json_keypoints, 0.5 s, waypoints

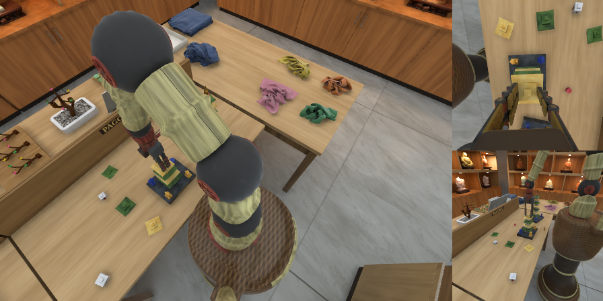R 444 -117 1001, -1 0 -100, 98 -21 -1, 42. Base. Camera 6 130 1832, 21 -45 -87, -90 -43 0
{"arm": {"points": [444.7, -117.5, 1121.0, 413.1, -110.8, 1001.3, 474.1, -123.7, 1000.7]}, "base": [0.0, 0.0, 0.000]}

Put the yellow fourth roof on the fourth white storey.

{"arm": {"points": [444.1, -117.4, 1120.1, 405.2, -109.2, 1000.5, 481.0, -125.2, 999.8]}, "base": [0.1, 0.1, 0.000]}
